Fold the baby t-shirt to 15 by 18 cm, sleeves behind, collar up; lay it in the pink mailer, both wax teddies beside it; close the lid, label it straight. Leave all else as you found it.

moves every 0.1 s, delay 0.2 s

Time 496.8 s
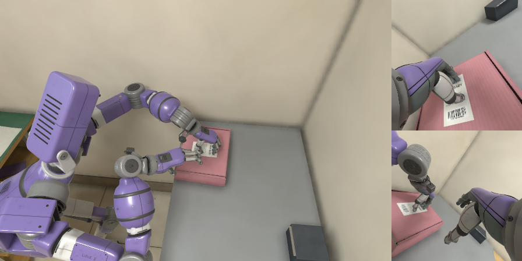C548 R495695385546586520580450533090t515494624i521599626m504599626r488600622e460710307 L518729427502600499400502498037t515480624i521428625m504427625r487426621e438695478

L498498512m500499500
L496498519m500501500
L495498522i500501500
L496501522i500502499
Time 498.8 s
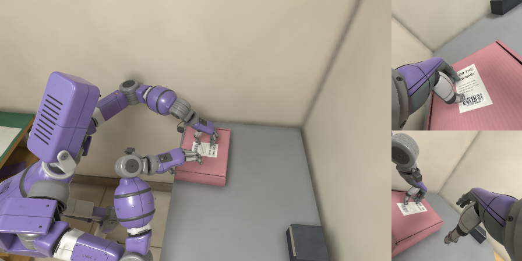C548 R495695385546586520580450533090t515494624i521599626m504599626r488600622e460710307 L515729439501600500400501498040t515480624i521426626m504425626r487425621e431695484

L504483502500501498500t500504500i500497500m500497500r500496500
L506481504500502498500t500502500i500499500m500498500r500498500e502491498
Re500497498 L507481505t500505500i500495500m500495500r500495500e502490498
L508481506500501499500t500501500i500498500m500498500r500499500e502491497
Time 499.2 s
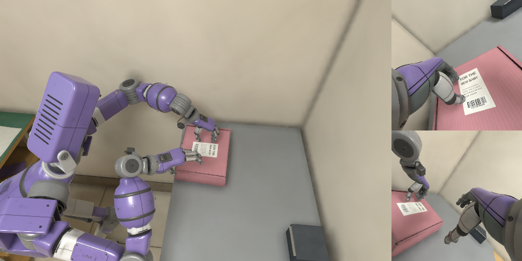C548 R495695385546586520580450533090t515494624i521599626m504599626r488600622e460710307 L516723440502600500400502499045t515483624i521423626m504423626r487423621e432693484

L508481506500502498500t500505500i500494500m500495500r500495500
L507482506500502498500t500502500i500499500m500499500r500498500
L507483507500501498500t500506500i500494500m500494500r500494500
L506482507500501498500t500502500i500498500m500498500r500498500
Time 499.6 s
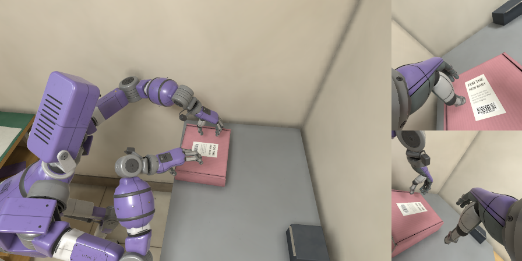C548 R495695385546586520580450533090t515494624i521599626m504599626r488600622e460709306 L520714442504600499400504502053t515487624i521419626m504419626r487419621e433689483

L506483506500502498500t500506500i500494500m500494500r500494500
L506483506t500503500i500498500m500498500r500498500
L505484507500501499500t500507500i500494500m500494500r500494500
L505483507500502498500t500503500i500497500m500497500r500497500
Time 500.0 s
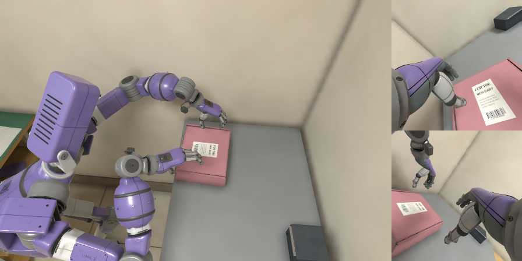C548 R495695385546586520580450533090t515494624i521599626m504599626r488600622e460709306 L522707445507600499400507505062t515491625i521414626m504415626r487414621e434687481

L505484508t501506500i500494500m500494500r500494500
L505484508500501498500i500497500
L505484508500501498500t500506500i500494500m500494500r500494500
L505484508500502498500i500497500
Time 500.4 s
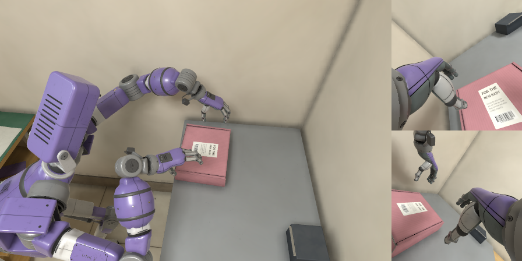C548 R495695385546586520580450534090t515494624i521599626m504599626r488600622e460709306 L525700448509600499401509507073t515497625i521409626m504409626r487409622e435684480

L504486508t500505500i500495500m500495500r500495500
L503489506500501499500
L502491505
L502494504t500501500
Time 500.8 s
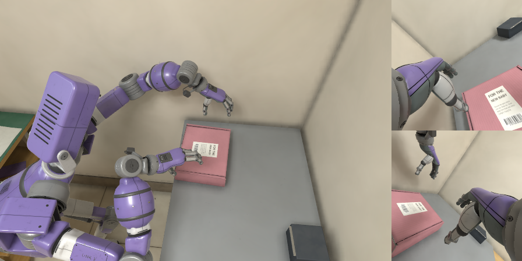C548 R495695385546586520580450534090t515494624i521599626m504599626r488600622e460709306 L527693451511599499401511509085t515503625i521403626m504403626r487403622e436682479

hold
L500499500
hold
hold
